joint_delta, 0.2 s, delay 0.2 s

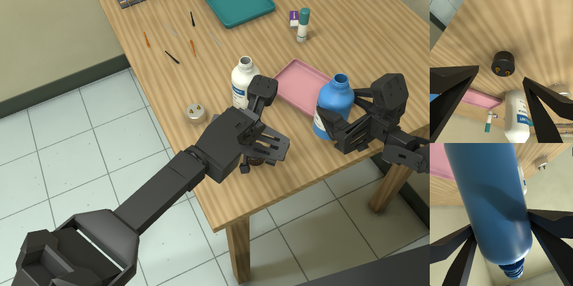R joints 44 18 132 -148 48 165, 461 -196 154, 91 32 -27, -33 94 2, 62. L joints 54 54 50 -6 56 16, 456 -35 71, 28 -23 -93, 65 76 1, 66. Camera 58 99 772, 53 -7 -85, -27 -96 -8

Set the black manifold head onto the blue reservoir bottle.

R500500500500500500494 L495543461500495499500
